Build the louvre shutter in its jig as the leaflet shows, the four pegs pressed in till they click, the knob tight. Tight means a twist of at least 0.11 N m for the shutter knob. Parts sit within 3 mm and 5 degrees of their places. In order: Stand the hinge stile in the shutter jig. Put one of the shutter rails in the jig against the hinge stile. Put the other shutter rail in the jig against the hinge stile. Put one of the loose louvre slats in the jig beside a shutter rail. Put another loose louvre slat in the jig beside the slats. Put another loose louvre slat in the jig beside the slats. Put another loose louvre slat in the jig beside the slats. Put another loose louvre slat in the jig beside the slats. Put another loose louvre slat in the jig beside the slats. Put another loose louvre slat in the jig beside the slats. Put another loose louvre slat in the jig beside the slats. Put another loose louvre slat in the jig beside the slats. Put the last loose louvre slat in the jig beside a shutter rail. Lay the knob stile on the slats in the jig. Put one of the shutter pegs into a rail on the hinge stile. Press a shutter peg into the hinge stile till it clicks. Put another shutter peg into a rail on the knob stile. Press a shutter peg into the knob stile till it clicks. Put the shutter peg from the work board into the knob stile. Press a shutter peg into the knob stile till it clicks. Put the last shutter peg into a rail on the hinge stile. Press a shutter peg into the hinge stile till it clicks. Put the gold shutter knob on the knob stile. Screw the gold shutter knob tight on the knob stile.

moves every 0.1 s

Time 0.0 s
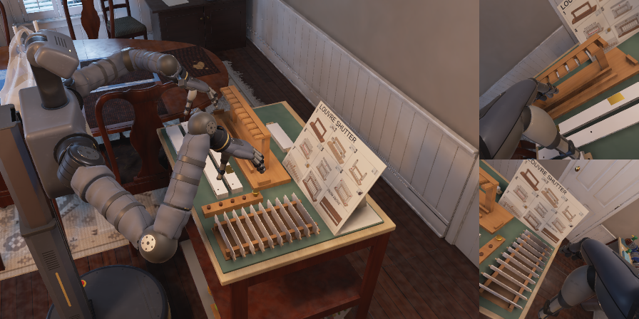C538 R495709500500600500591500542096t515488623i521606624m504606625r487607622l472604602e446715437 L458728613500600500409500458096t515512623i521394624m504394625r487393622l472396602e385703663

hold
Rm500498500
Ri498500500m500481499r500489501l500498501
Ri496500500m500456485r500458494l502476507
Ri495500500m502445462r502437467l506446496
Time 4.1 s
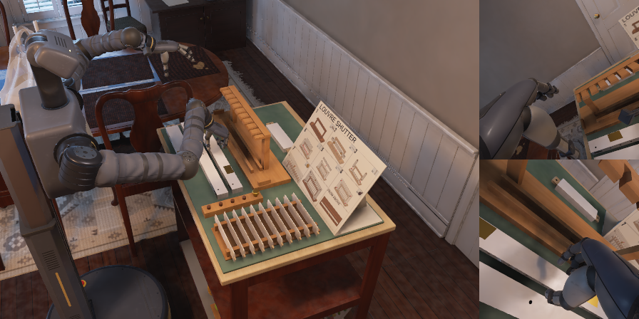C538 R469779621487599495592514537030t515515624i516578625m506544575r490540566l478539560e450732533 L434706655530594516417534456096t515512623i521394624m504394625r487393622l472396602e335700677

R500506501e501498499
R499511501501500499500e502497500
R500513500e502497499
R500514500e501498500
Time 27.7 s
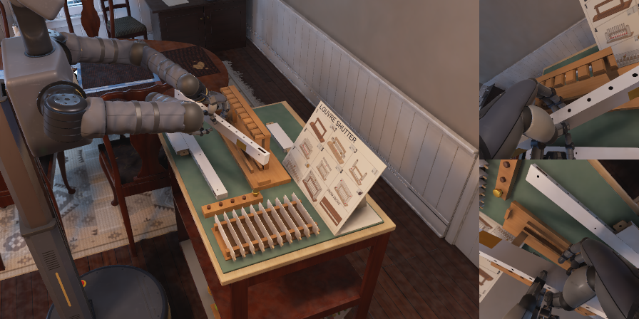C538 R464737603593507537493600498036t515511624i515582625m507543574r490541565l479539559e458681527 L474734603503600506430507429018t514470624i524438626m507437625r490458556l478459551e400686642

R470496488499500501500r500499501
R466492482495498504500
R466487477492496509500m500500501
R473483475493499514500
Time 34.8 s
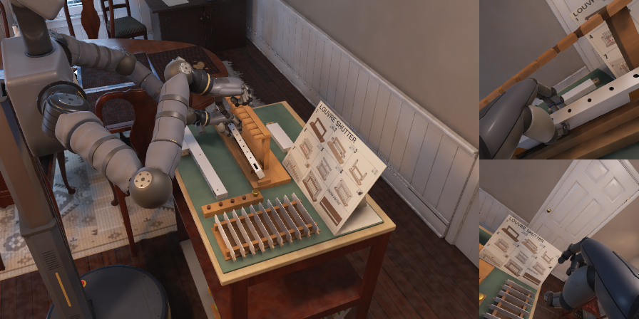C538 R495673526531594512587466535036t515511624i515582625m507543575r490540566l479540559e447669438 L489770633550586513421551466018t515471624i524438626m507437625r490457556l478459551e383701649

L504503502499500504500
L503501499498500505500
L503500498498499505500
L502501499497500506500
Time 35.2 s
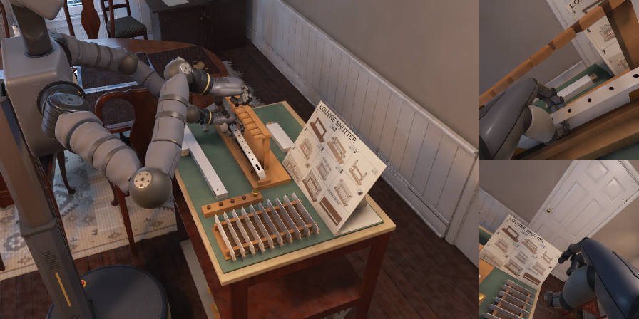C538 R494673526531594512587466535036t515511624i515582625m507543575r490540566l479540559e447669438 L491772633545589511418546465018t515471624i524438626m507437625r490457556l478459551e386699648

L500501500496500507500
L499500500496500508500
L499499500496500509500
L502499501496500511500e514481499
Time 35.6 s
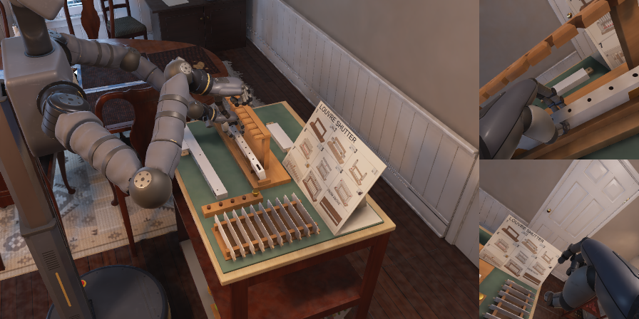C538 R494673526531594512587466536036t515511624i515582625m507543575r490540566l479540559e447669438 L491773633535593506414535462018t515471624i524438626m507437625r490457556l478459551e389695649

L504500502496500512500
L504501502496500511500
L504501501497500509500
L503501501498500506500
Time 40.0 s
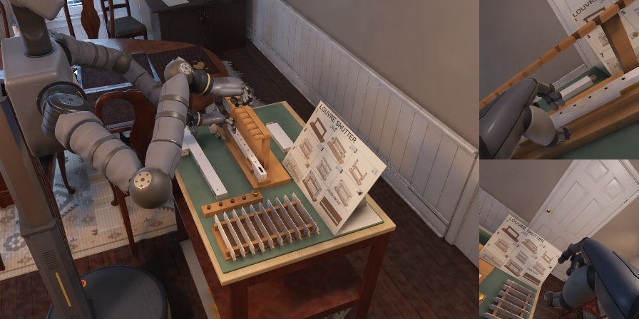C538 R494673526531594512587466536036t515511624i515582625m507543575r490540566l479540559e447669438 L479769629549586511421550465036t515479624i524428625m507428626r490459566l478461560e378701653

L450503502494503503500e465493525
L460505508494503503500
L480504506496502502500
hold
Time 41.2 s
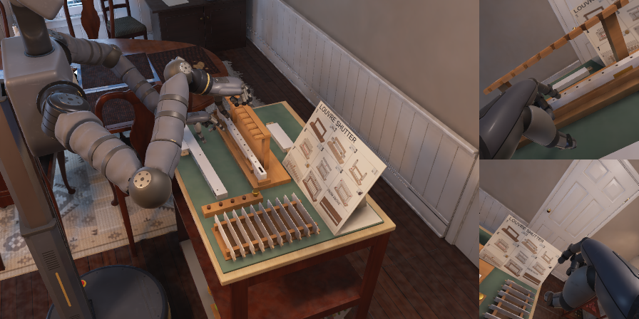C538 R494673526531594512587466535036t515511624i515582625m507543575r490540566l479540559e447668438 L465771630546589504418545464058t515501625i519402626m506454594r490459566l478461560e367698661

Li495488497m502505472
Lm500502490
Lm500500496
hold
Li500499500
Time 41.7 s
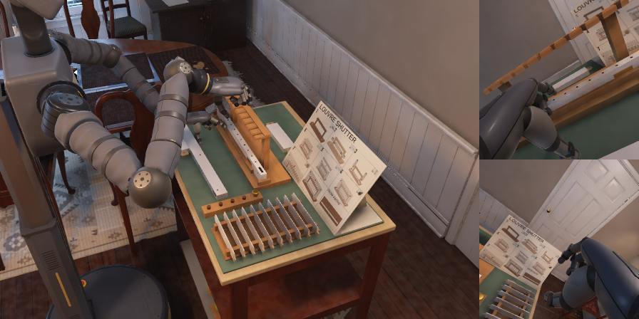C538 R494673526531594512587466535036t515511624i515582625m507543575r490540566l479540559e447668438 L465771630546589504418545464071t515512623i515395624m506456575r490459566l478461560e367698661

Lm500500499
L494501502499500502500t500489502i500512502
L475506508496501506500t500483502i500512502
L457510514494501510500i500511501
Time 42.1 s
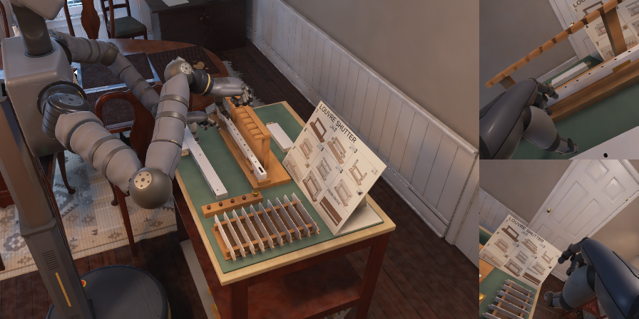C538 R495673526531594513587466535036t515511624i515582625m507543575r490540566l479540559e447668438 L458772632541591500415538463054t515500625i515405626m506456574r490459566l478461560e364697663

L450511517494500514500t500489500i500511500e473480519
L451511517494499515500t500501500i500502500e477477517
L452511518494500516500t501491500i501512500m500500498r500500498l501500498e477477515
L455511517493500515500t500497500i500503500m499500500r500501500l501500500e477478513
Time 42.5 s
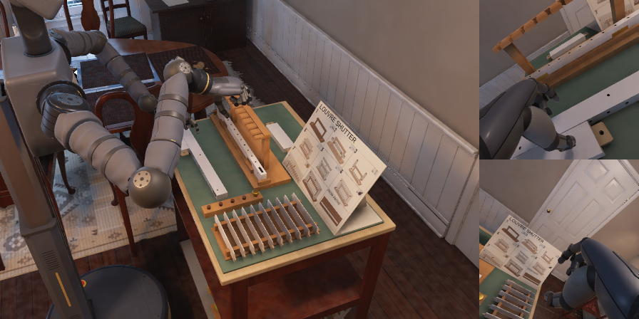C538 R494673526531594512587466535036t515511624i515582625m507543575r490540566l479540559e447668438 L436778639520598492410515460041t515492625i516415626m506456573r490460565l479461559e352688670

L465509515494500511500t500498499m500500501
L475507511496501506500t500499500i500503500m500500501r500500501l500500501
L487503506498501503500t501488499i501515499m500500498r500499498l500499498
Lt500499500i500501500m500500499r500499500l500499500
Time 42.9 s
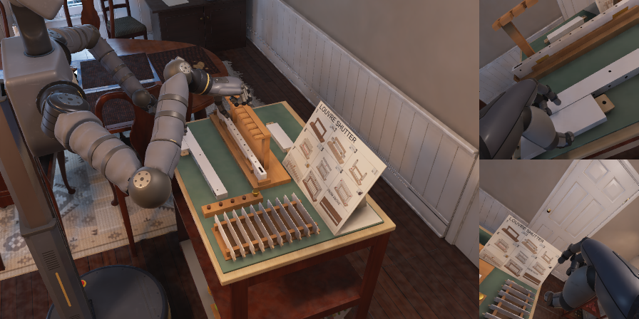C538 R494673526532594512587466535036t515511624i515582625m507543575r490540566l479540559e447668438 L427780643512598486409506460030t515485624i516425625m506456573r490460565l479461559e345683673

L501500500i499495500m500500501l500500501
Lm500500501r500500501l500501501
Lt500503500
hold
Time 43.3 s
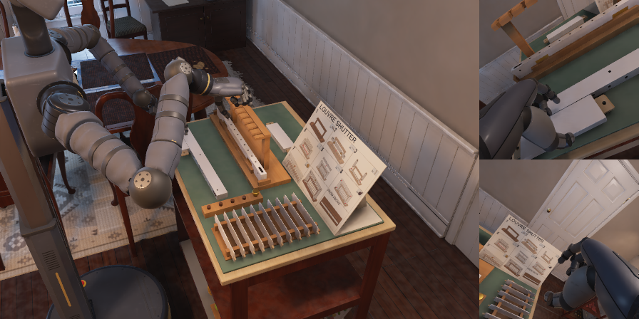C538 R494673526531594512587466535036t515511624i515582625m507543575r490540566l479540559e447668438 L427780643512598486408505460039t515490625i515416626m506456574r490459566l479461560e346683673

L496504499
L493510497500499500500
L493512497
L497510499
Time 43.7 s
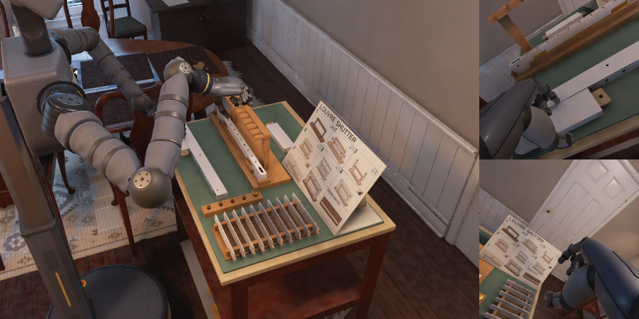C538 R494673526531594512587466535036t515511624i515582625m507543575r490540566l479540559e447668438 L425784642512598486409505459039t515490625i515416626m506456574r490459566l478461559e345686672

L499507500
L500505500
L498505499
L496505499i501499500
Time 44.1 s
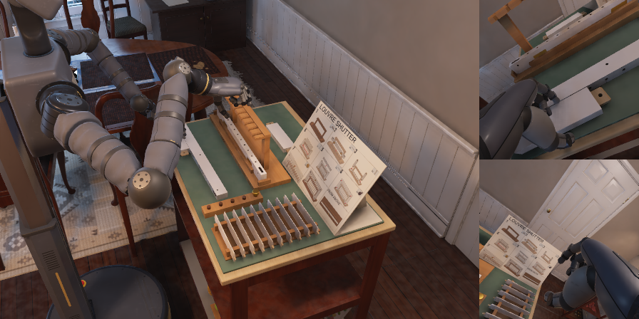C538 R494673526532594513587466535036t515511624i515582625m507543575r490540566l479540559e447668438 L424784642513598487409507459040t515490625i514415625m506456574r490459566l478461559e345687672

L495505499
L495506498
L495507498
L495510498
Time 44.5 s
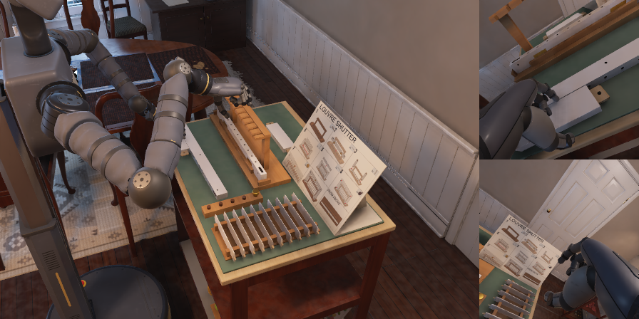C538 R494673526532594512587466535036t515511624i515582625m507543575r490540566l479540559e447668438 L423785641514598487409508459042t515491624i515411625m506456574r490459566l478461559e343687672

L494510497i501505500
L492510496i501507501
L492509497
Li501513501
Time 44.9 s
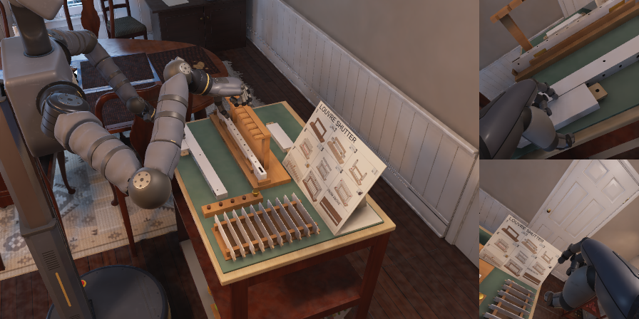C538 R494673526531594512587466535036t515511624i515582625m507543575r490540566l479540559e447668438 L422785641515598488409509459045t515491624i515406625m506456574r490459566l478461559e342688671

L495505498i501516501
L496501498i501518501
L497496499i501518500
L500491500i500508500e503489504
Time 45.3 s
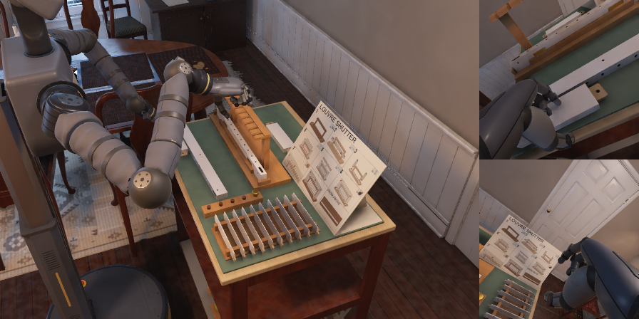C538 R494673526531594512587466535036t515511624i515582625m507543575r490540566l479540559e447668438 L421784640513598487409506459036t515491624i516424625m506456574r490459566l478461559e341687672

L501491500i499498500
L501495500i499493500
Li500493500
Li500495500
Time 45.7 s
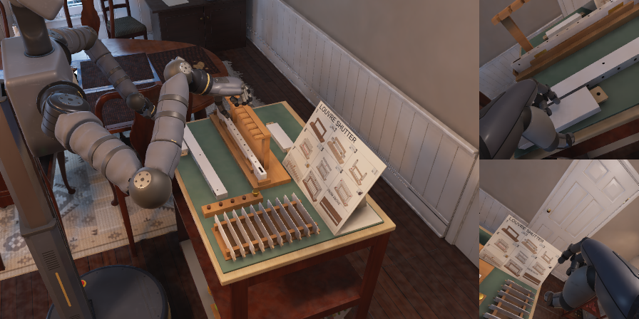C538 R494673526531594512587466535036t515511624i515582625m507543575r490540566l479540559e447669438 L421782640512598487409505459039t515490625i515417625m506456574r490459566l479461559e342685673

hold
L503501502
L508503504
L508506503
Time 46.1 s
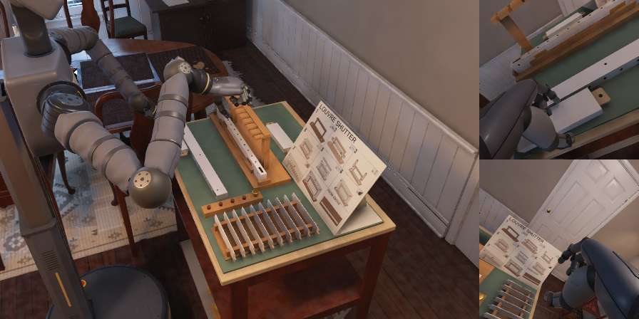C538 R494673526531594512587466535036t515511624i515582625m507543575r490540566l479540559e447669438 L423783641512598487409505459039t515490625i515416625m506456574r490459566l479461559e343685672

L504508501
L500507500
L499504500
L499503500
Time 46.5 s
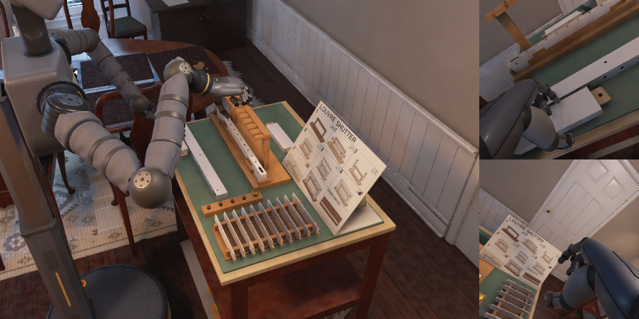C538 R494673526531594512587466535036t515511624i515582625m507543575r490540566l479540559e447668438 L424785641512598486409506459039t515490625i515416625m506456574r490459566l479461559e344687672

L498503500
L497505499
L496507499
L494507498
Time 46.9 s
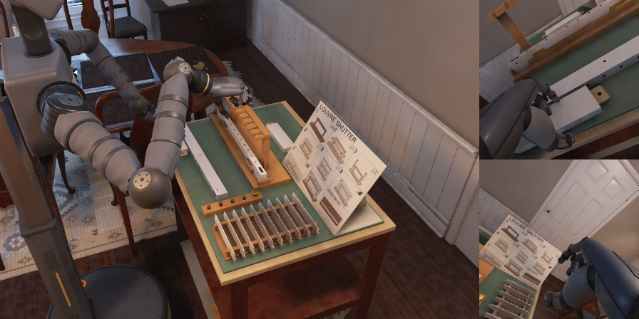C538 R494673526531594512587466535036t515511624i515582625m507543575r490540566l479540559e447668438 L423786641513598487409507459040t515490625i515414625m506456574r490459566l479461559e344687671

L492507498
L492506498
Li500506500
L496502499i500508501
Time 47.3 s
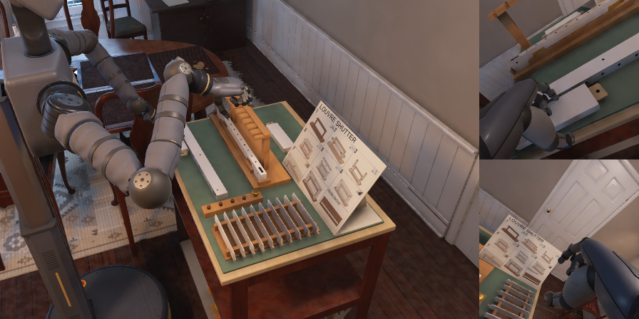C538 R494673526531594512587466535036t515511624i515582625m507543575r490540566l479540559e447669438 L422786640514598487409507459043t515491624i515410625m506456574r490459566l478461559e342688671

L496498499i500510501
L498493499i500510501
L500489500
L501491500i500501500
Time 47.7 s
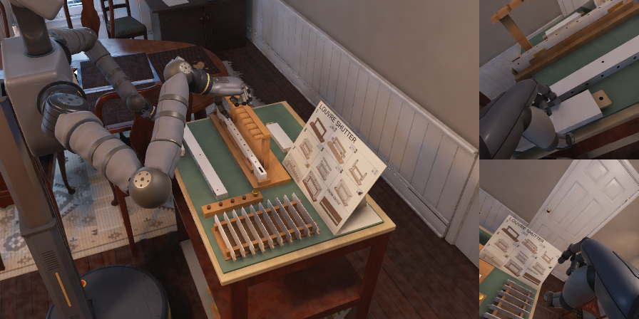C538 R494673526531594512587466535036t515511624i515582625m507543575r490540566l479540559e447669438 L421783640512598487409506459038t515491624i515420626m506456574r490459566l479461559e342686672

L500496501i500497500
L500499500i500496500
hold
hold
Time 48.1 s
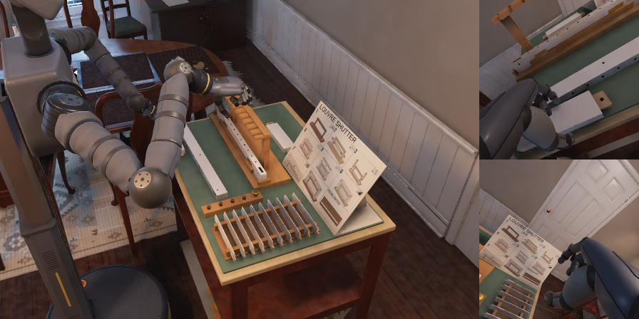C538 R494673526531594512587466535036t515511624i515582625m507543575r490540566l479540559e447669438 L421782640512598486409505459039t515490625i515416626m506456574r490459566l479461559e341685672

L502503501500502500500
L505506503500504500500
L505508503500504500500
L502509502
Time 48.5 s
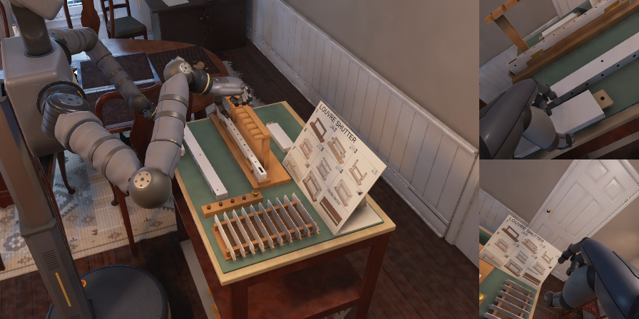C538 R494673526531594512587466535036t515511624i515582625m507543575r490540566l479540559e447669438 L422784641511598486407505463039t515490625i515416626m506456574r490459566l479461559e343686672

L500508500
L500505499
L499502500
L497502500
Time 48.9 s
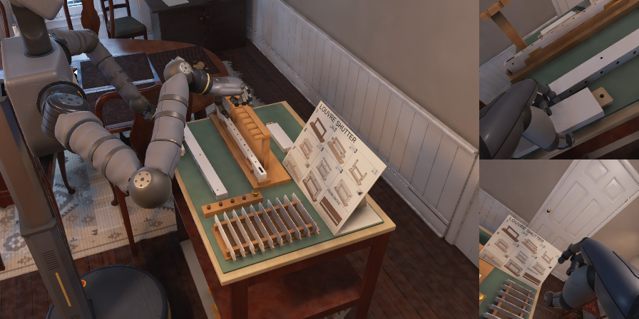C538 R494673526531594512587466535036t515511624i515582625m507543575r490540566l479540559e447669438 L422787641511598486407505463039t515490625i515416626m506456574r490459566l479461559e343688671

L496502499e501499500
L496501498i500500499
hold
L498500499
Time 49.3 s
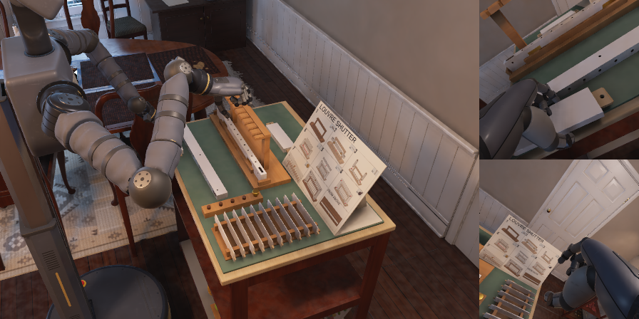C538 R494673526531594512587466535036t515511624i515582625m507543575r490540566l479540559e447668438 L421787640511598486407505463040t515491624i515415625m506456574r490459566l479461559e343687671

L499497500
L500493500
L501489501
L501487500
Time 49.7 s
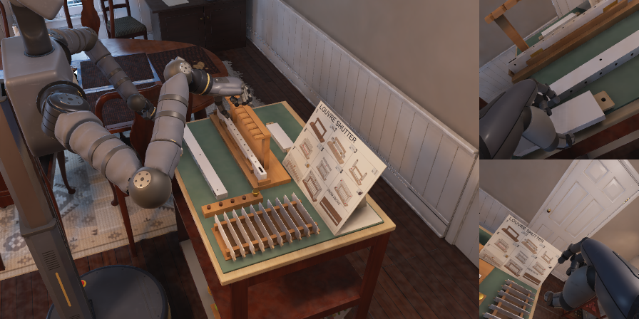C538 R494673526531594512587466535036t515511624i515582625m507543575r490540566l479540559e447668438 L421784641511598486407505463040t515491624i515416625m506456574r490459566l479461559e342686672

L501491500
L500496500
hold
hold
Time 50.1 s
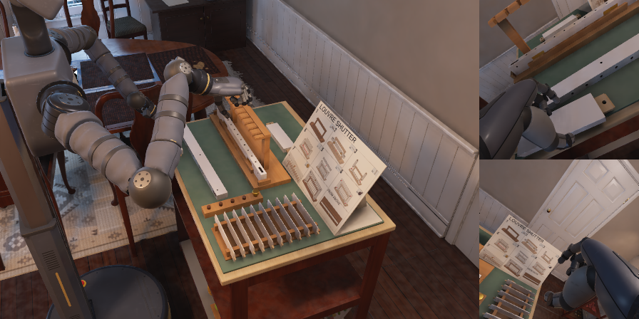C538 R494673526531594512587466535036t515511624i515582625m507543575r490540566l479540559e447668438 L421782641511598486407505463040t515491624i515416625m506456574r490459566l479461559e342684673

R500500500 L501503501500502500500
L501507502500504500500
L501510501
L500512500
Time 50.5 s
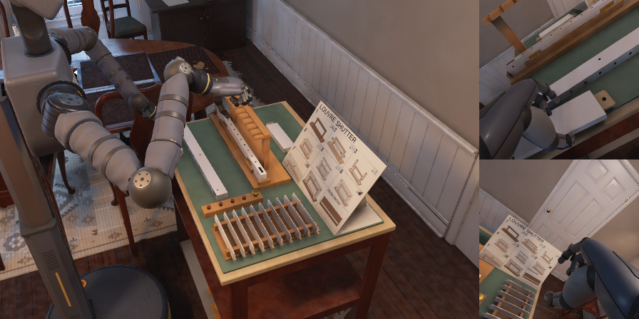C538 R494673526531594512587466535036t515511624i515582625m507543575r490540566l479540559e447668438 L422785641511598486406505467040t515491624i515416625m506456574r490459566l479461559e342685672

L500510500
L500508500
hold
hold
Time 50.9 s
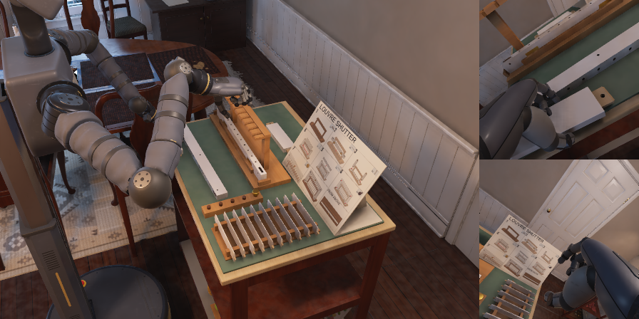C538 R494673526531594512587466535036t515511624i515582625m507543575r490540566l479540559e447668437 L422788641511598485406505467040t515491624i515416625m506456574r490459566l479461559e343688671

hold
Lt500496500i500505501
Li500506501
Lt500496500
Lt500496500i500505500
Lt500495500i500506499
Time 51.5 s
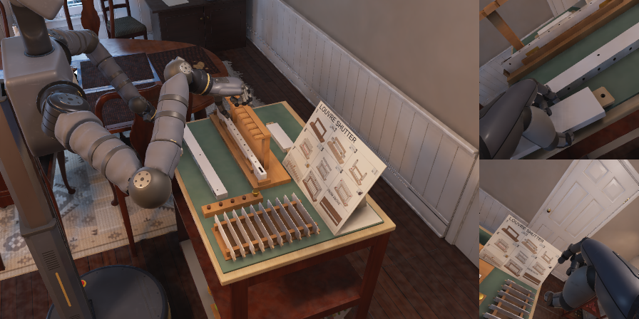C538 R494673526531594512587466535036t515511624i515582625m507543575r490540566l479540559e447668437 L422788641511598486406505467035t515488625i515420626m506456574r490459566l479461559e343688671

Lt501483498i502517497m500500497r500500498l501499498
Lt502472494i503527493r500500497
Lt502470493i503528493m500500497l501500497
L500500500t502468492i503530492m500500497r500500497l500500497
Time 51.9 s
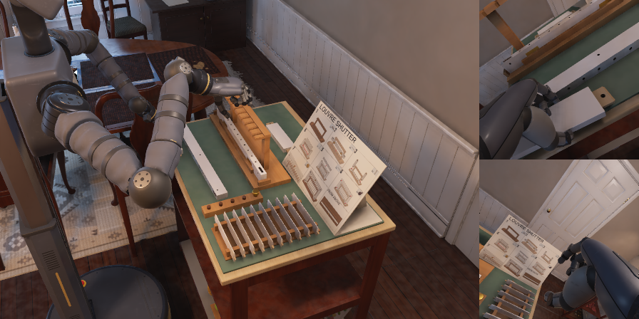C538 R494673526531594512587466535036t515511624i515582625m507543575r490540566l479540559e447668437 L422788641511598486406505467032t515486624i515422625m506456571r490460563l479461557e343688671

Lm500500497r500500497
L500499500m500500497l500500498
L500496500m500500497r500500497l501499498
L500493500
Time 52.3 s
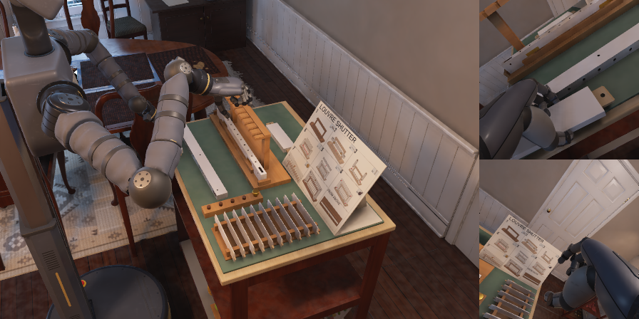C538 R494673526531594512587466535036t515511624i515582625m507543575r490540566l479540559e447668437 L422787641511598486406505467032t515486624i515422625m506456567r490460560l479460554e343687671

L500488500m500500497r500499497l500499498
L500483499
L500477500m500500497r500499498l500499498e498483506
L500472499500501500500
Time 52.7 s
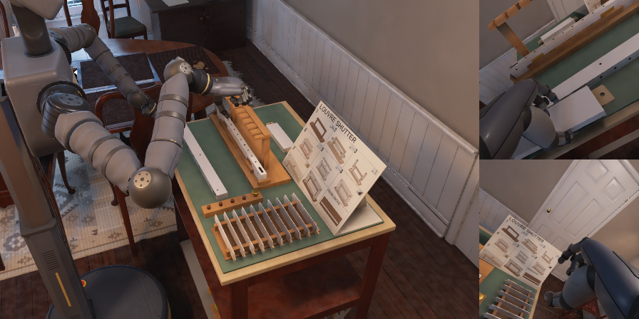C538 R494673526531594512587466535036t515511624i515582625m507543575r490540566l479540559e447669438 L422779641511598486406506467032t515486624i515422625m506456564r490459557l479459552e342683673

L504465495505506499500
L507461489510511497500m500499499r499499499l500499499
L511464483513512496500
L514470479514512495500
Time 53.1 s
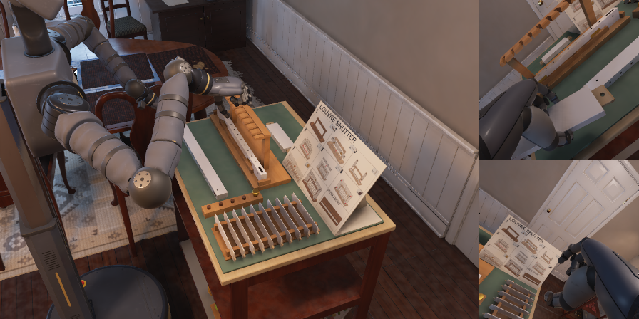C538 R494673526532594512587466535036t515511624i515582625m507543575r490540566l479540559e447669438 L425764636514599499402514482032t515486624i515422625m506455562r490458556l478458551e341676675

L519475475514512495500e522497499
L521478474514512495500e529498497
L522480473514511495500
L523480473514511494500
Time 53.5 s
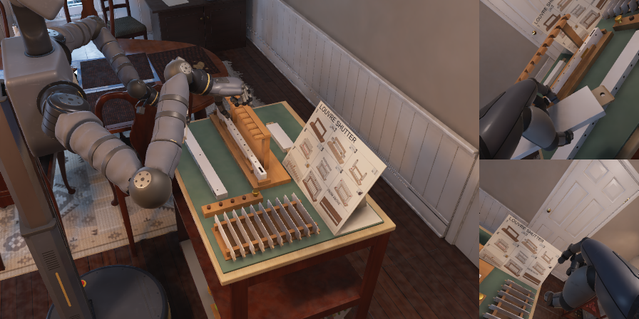C538 R494673526531594512587466535036t515511624i515582625m507543575r490540566l479540559e447669438 L435754626523596517403522503032t515486624i515422625m506455562r490458556l478458551e352675674

L524479474514511493500
L524479474514511493500e534498491
L524479475514511493500
L524479475514511493500
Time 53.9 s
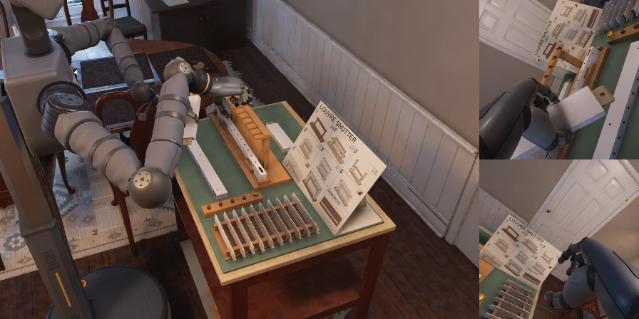C538 R494673526531594512587466535036t515511624i515582625m507543575r490540566l479540559e447668438 L446745616536588531408529525032t515486624i515422625m506455562r490458556l478458551e366675670

L524480476514510493500
L524480476514510493500e532495485
L523480475514511493500e532493483
L523482474514512493500e530492483
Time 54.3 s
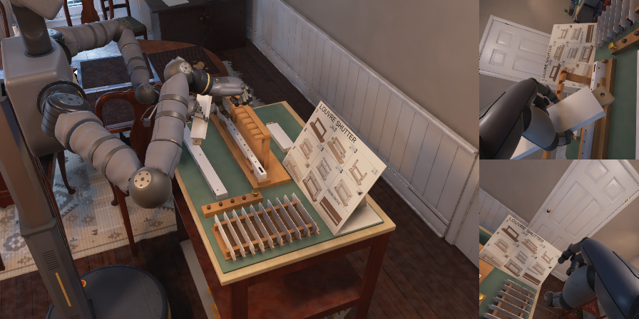C538 R494673526531594512587466535036t515511624i515582625m507543575r490540566l479540559e447668438 L457736605550576542416530546032t515486624i515422625m506455562r490458556l478458551e380673664

L524486474514512493500e528495482
L524489473514511494500e528496480
L525493472513511494500e528496478
L526498471513512493500e527498476
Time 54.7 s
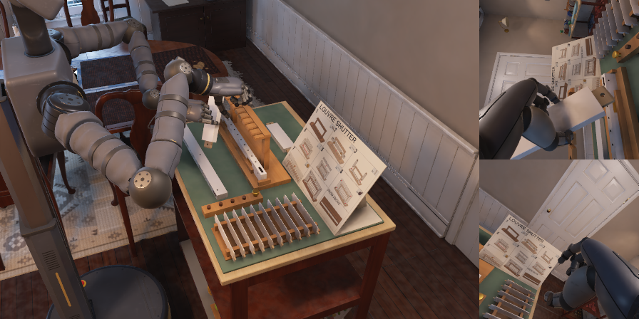C538 R494673526531594512587466535036t515511624i515582625m507543575r490540566l479540559e447669438 L469732594564561546428526565032t515486624i515422625m506455562r490458556l478458551e392671656

L527505471513512493500e525502475
L528510472513512494500
L531515474513513494500
L533519476513513493500
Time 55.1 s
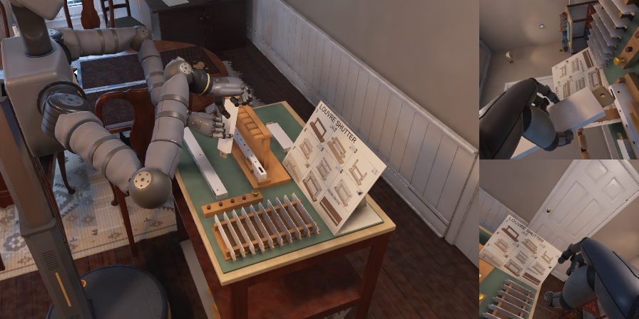C538 R494673526531594512587466535036t515511624i515582625m507543575r490540566l479540559e447669438 L483736582578545544444517581032t515486624i515422625m506455562r490458556l478458551e403673645

L536522480512512492500e507532477
L539524486512512492500e500539480
L541525495512511492500e497539480
L542524501512511491500
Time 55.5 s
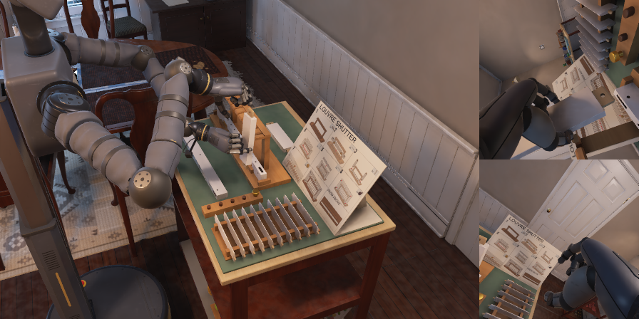C538 R494673526531594512587466535036t515511624i515582625m507543575r490540566l479540559e447668438 L501745577589527537460506591032t515486624i515422625m506455562r490458556l478458551e405687634

L536521506510509492500
L528515508508506494500
L515507506504503497500
L504502503
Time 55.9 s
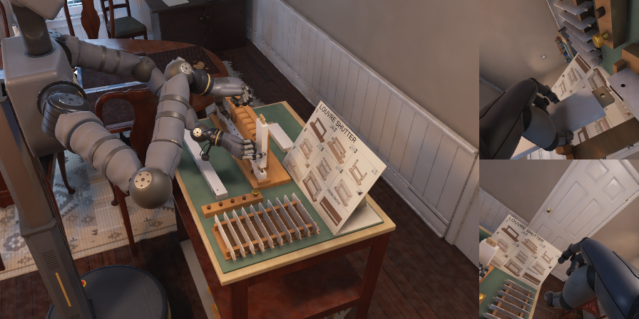C538 R495673526531594512587466535036t515511624i515582625m507543575r490540566l479540559e447668438 L511750579593517532467500595032t515486624i515422625m506455562r490458556l478458551e406694626

hold
hold
L500502503
L501504505499500499500
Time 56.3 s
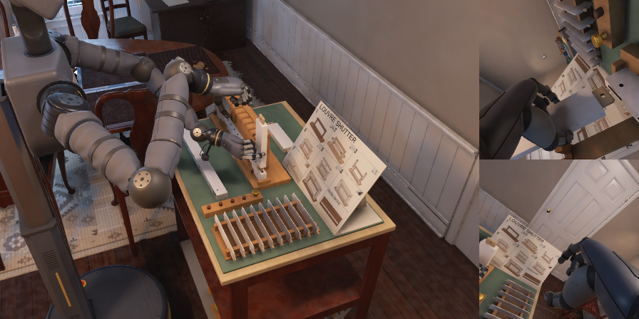C538 R494673526531594512587466535036t515511624i515582625m507543575r490540566l479540559e447668438 L511751580593517532467500595032t515486624i515422625m506455562r490458556l478458551e406695626

L501506504
L500506502
L499505500
L499505500
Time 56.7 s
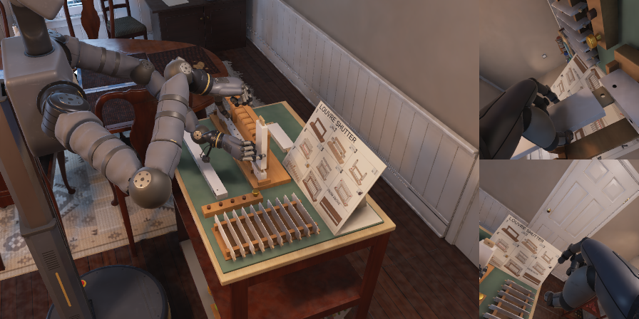C538 R494673526531594512587466535036t515511624i515582625m507543575r490540566l479540559e447668438 L511753580593517532467501595032t515486624i515422625m506455562r490458556l478458551e405697625

L500504500
hold
hold
hold
L499503500
